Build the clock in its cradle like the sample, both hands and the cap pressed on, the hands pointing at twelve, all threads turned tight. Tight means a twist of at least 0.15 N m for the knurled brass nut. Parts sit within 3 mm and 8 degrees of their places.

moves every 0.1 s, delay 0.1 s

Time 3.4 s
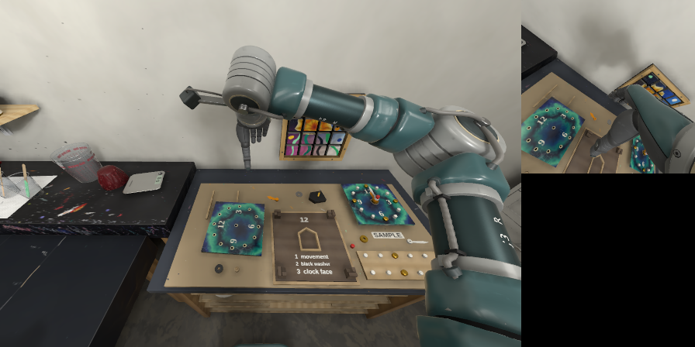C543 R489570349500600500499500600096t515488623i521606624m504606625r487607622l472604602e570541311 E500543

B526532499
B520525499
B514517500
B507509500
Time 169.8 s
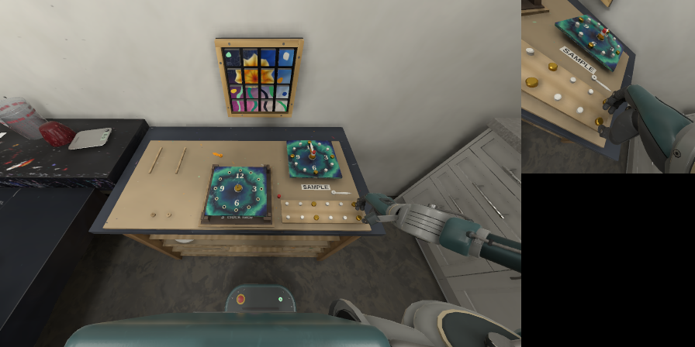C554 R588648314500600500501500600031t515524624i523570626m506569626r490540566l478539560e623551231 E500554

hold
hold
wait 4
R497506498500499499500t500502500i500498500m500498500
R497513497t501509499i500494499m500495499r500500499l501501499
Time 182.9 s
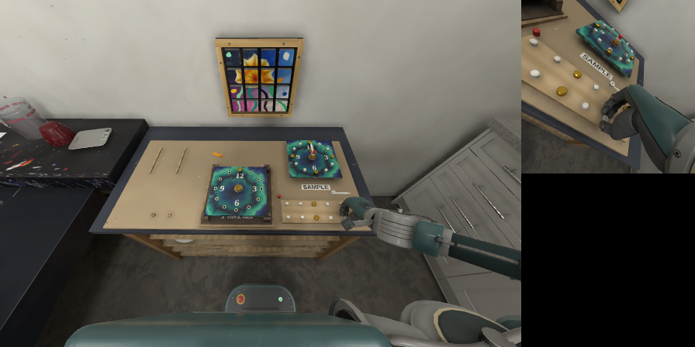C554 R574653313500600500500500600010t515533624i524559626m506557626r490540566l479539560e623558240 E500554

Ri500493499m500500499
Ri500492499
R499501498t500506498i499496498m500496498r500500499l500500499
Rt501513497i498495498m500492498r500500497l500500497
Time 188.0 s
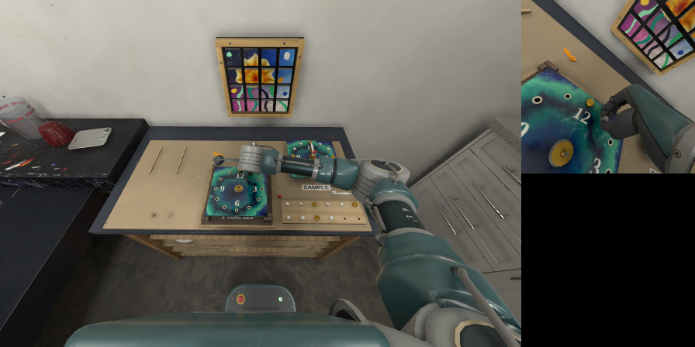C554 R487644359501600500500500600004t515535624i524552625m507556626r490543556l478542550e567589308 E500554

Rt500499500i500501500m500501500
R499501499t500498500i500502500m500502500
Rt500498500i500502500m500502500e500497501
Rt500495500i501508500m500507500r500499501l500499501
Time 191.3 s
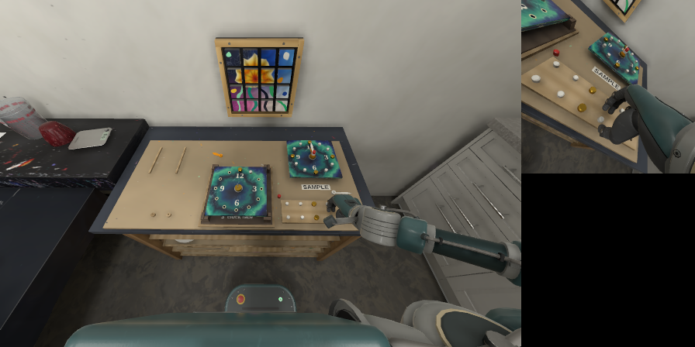C554 R561649313500600500500500600028t515525624i523568626m507569625r490540566l478539559e622562245 E500554

R499505500t500504500i500496500m500496500
R499511500
R499513500t500499500i500498499m499500500
R499510500t500504499i500496499m500498499
R499505499t500501500i500499500m500499500
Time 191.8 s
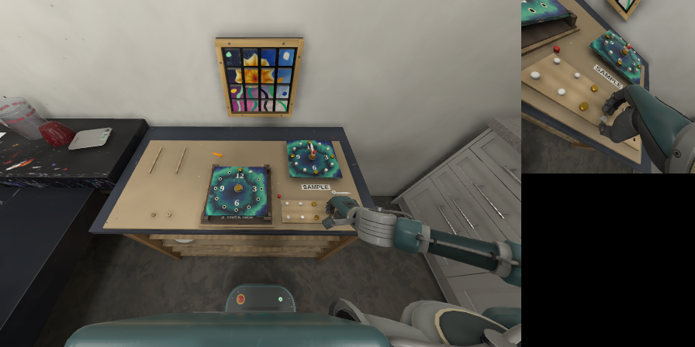C554 R561652313500600500500500600022t515528624i523565625m506566625r490540566l478539559e622564247 E500554

Rt500503500i500499500m500498500
Rt501508498i500496499m500496499r500500498l500501498
Rt501514496i499493498m500493497r500500497l501500497
Rt500498501i500502501m500501501r500500501l500500501
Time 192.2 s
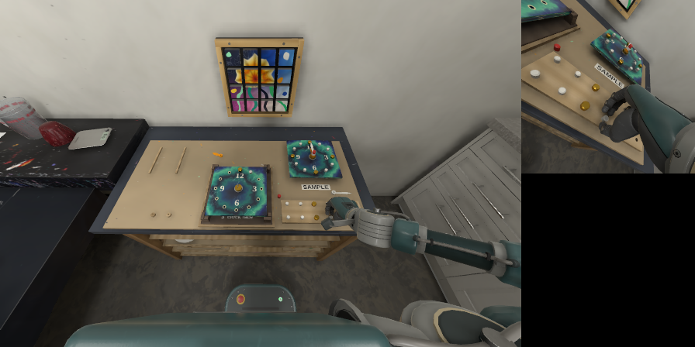C554 R561654313500600500500500600016t515531623i523563625m506563625r490540565l478539559e622565247 E500554

Rl500500502
Rt499491503i501506502m500504502l500500502
Rt499493502i501505501
Rt500502500i501499500m500498500
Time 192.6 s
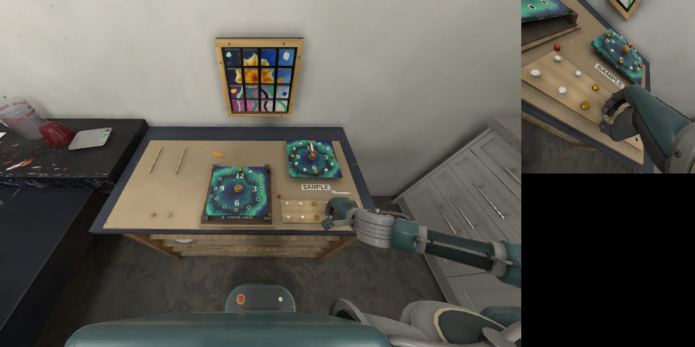C554 R561653313500600500500500600017t515530624i523562625m506563625r490540566l478539559e622565247 E500554

Rt500508499i500496500m500495500
R500500500t500509499
Ri500495500m500495500
R499500499t500501500i500494500m500495500
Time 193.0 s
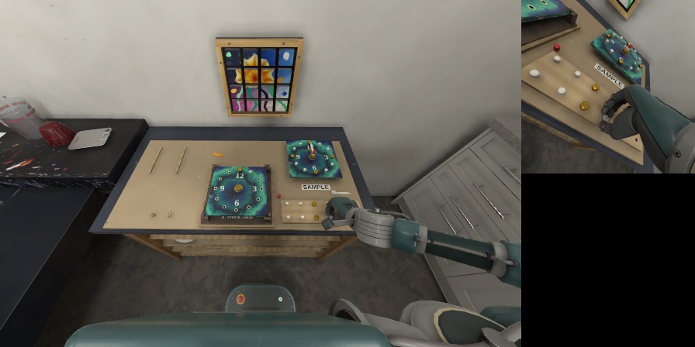C554 R561653313500600500500500600012t515533625i524560626m506559625r490540566l479539560e622565247 E500554

Ri500495500m500495500
R499500500i500494500m500500499
Rt500507498i500498499m500498499
Rt501514496i499497498m500495498r500500498l500500498
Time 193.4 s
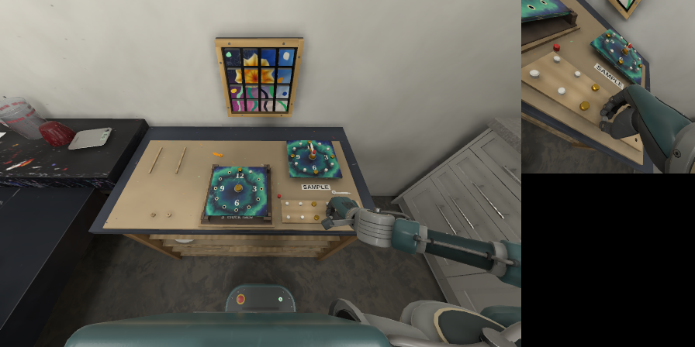C554 R561653313500600500500500600007t515532625i524554626m506557625r490540566l479539560e622565247 E500554

Rt502520494i498495497m499492497r500500497l501500497
Rt502516495r500500497
Rt501512496i499495498r500500497l501501497
Rt501510496r500500497
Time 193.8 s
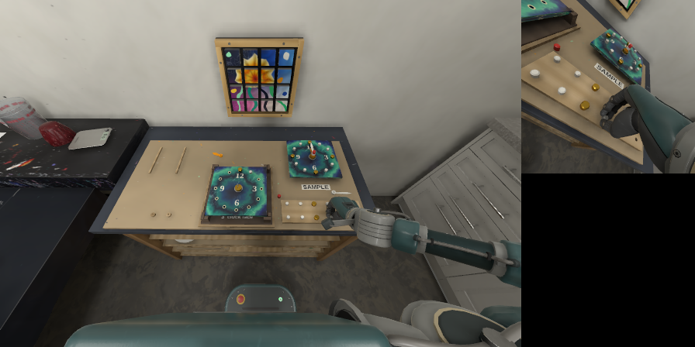C554 R561653313500600500500500600003t515537624i524554625m506557626r490540563l479539557e622565247 E500554

Rr500500497l500500498
Rt500510497r500500497l500500498
hold
Rt499511497i499496499m500494497r500501497l500501498
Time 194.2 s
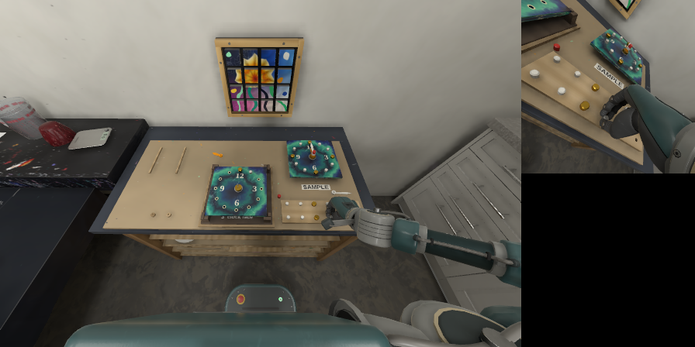C554 R561653313500600500500500600003t516536624i524553625m506556625r490540559l479540554e622565247 E500554

hold
hold
R499497499m500493496r499501499l500501499
R499495499
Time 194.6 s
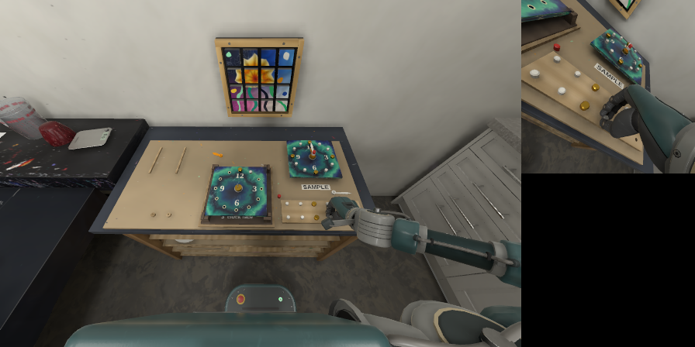C554 R561653313500600500500500600003t516537624i524554625m506556626r490541557l479541552e622564247 E500554

R499490499
R497488500t498510496m500493497r500501499
R490487503
R482489508
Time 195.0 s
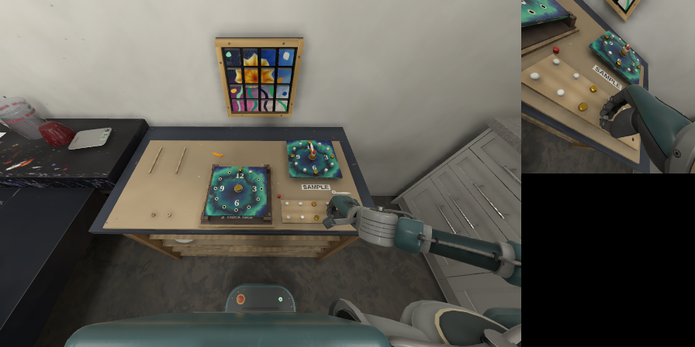C554 R561650314500600500500500600003t516537624i524553625m506556625r490542556l478542551e622564247 E500554

R471489513
R462489517e490517537
R451489522
R444490526
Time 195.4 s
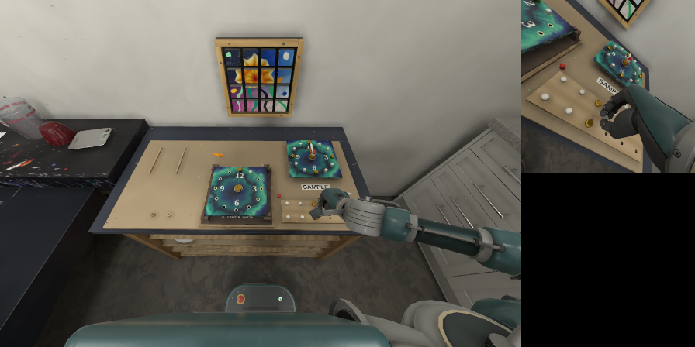C554 R551646318500600500500500600003t515536624i524553625m506556625r490542556l478542551e620569256 E500554

R439491528
R437491528
R437491528e454520558
R437491528e449514554
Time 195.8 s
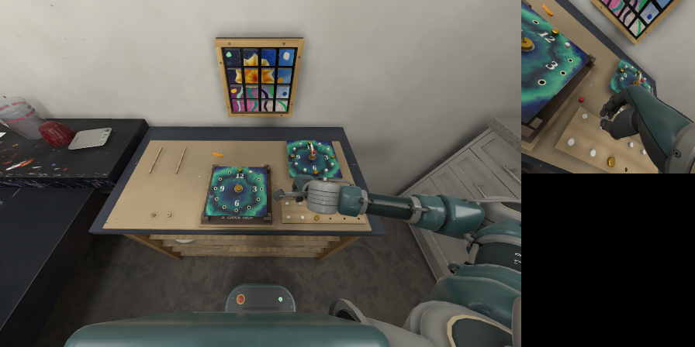C554 R524641331500600500500500600003t515536624i524553625m506556625r490542556l478542551e601583286 E500554

R437492528e446512548
R437494528e443511542
R437497528e442509536
R437498529e441506530
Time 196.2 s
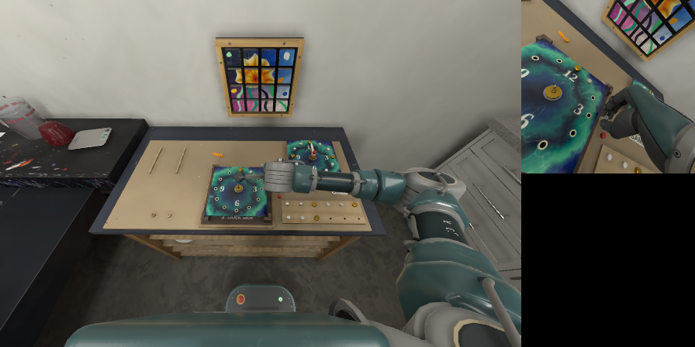C554 R502639341501600500500500600003t515536624i524553625m506556625r490542556l478542551e584586300 E500554

R440500527t499512496i498495498m500492496r500501500e442504524
R444501525t499514495m500491495e446503518
R453503521t500515495i498494497m500490495e453501513
R462504517
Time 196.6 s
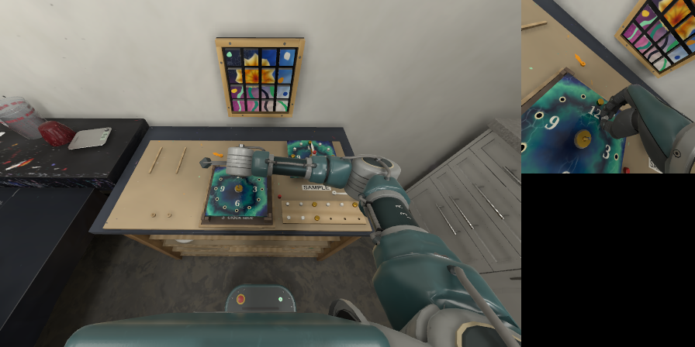C554 R477639352501600500500500600003t515537624i523553625m506556625r490543556l478542551e560588311 E500554

R474505512
R482504508m499491496
R491502503t499513496i499496499m499492497
Rt499510497i499497499
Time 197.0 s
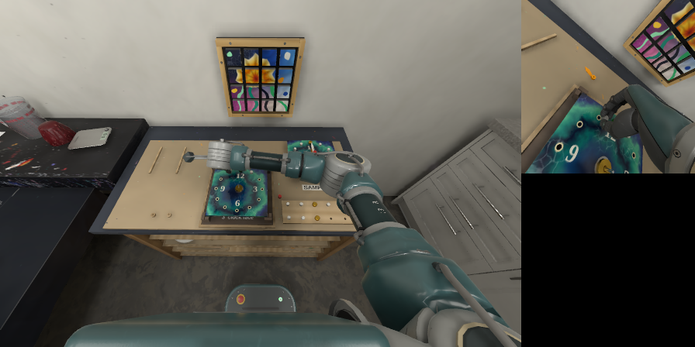C554 R465641358501600500500500600003t515536624i523553625m507556625r490543556l478542551e547588313 E500554

Rm499492496
hold
hold
hold
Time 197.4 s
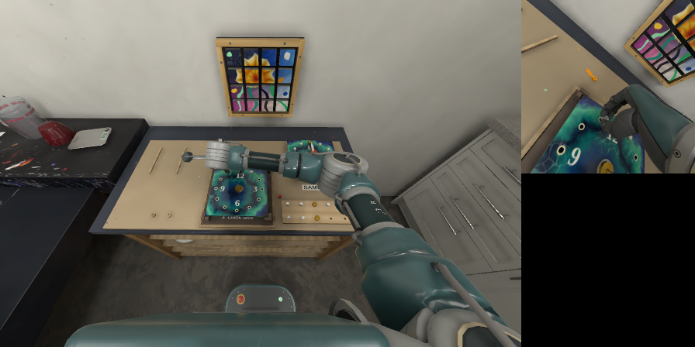C554 R465641358501600500500500600003t515536624i523554625m506556625r490543556l478542551e547588313 E500554

R499501500
R499503500
R499504500
R499504499
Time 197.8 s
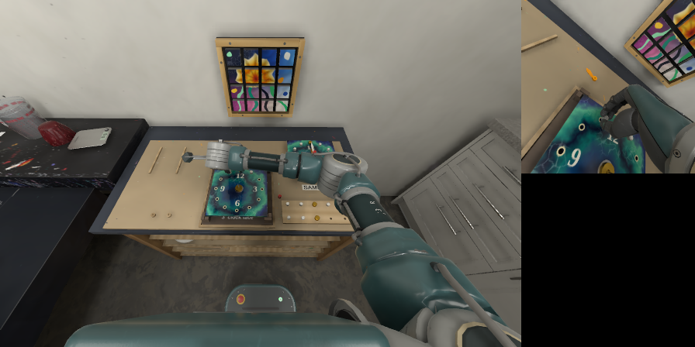C554 R465642359501600500500500600003t515536624i523554625m506556625r490543556l478542551e546589313 E500554

R500504499
R500504499
R500504499
R499503499
